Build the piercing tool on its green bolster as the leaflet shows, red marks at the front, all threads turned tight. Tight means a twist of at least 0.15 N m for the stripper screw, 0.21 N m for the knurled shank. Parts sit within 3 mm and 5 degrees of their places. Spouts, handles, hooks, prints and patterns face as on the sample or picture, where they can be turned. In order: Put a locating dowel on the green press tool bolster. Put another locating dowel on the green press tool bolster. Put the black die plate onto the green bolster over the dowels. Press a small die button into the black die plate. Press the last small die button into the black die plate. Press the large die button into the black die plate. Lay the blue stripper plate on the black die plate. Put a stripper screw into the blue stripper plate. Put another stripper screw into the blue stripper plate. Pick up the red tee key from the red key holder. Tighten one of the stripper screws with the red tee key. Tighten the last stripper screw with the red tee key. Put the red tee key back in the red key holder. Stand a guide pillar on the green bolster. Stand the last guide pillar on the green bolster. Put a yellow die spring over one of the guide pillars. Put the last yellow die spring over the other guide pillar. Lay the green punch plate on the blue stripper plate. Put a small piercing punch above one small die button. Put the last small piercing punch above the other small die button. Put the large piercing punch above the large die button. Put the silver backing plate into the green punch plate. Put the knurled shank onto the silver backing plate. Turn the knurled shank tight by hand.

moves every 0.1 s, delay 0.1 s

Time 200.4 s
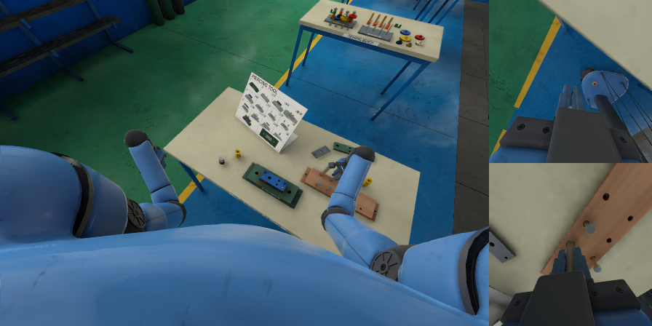C561 R623702339500600500520500402018e579642273 L397685345500600500599500483005e437648279

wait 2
R500496499
R500491499
R500485500
R498479500
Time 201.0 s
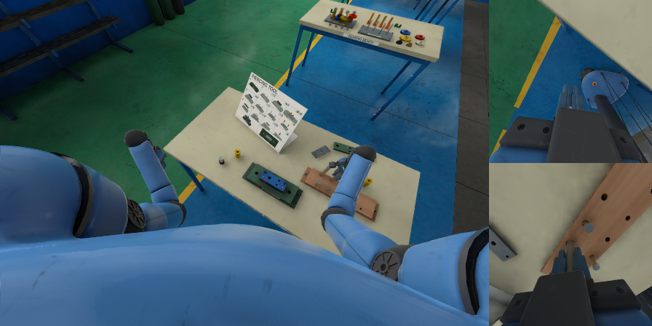C562 R623700339500600500520500402018e578642273 L397685345500600500599500483005e437648279

R491470498500495500500
R482464495500487500500
R466467492500476500500
R451474492500467500500
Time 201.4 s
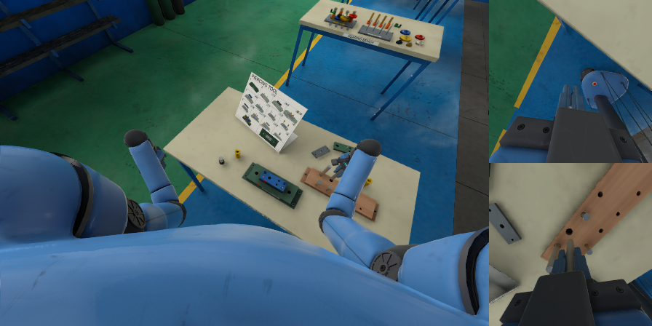C562 R617687338500600500533500406018e576643271 L397685345500600500599500483005e437648279

R443486500500462500500
R442497510500460500500
R444505519499463500500
R445509525500466500500
